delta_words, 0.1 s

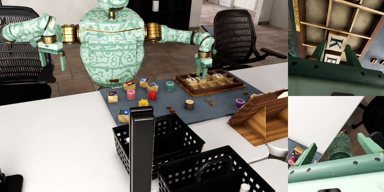R -435 486 1149, 0 100 -1, -93 0 38, 110. L 350 606 1336, 1 100 0, 36 0 -93, 51. Base. Camera 681, 1 49 87, 100 -3 0

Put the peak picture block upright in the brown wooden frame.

R right 0 L left 19 up 7 near 16 cw 1 open 15 B500500500
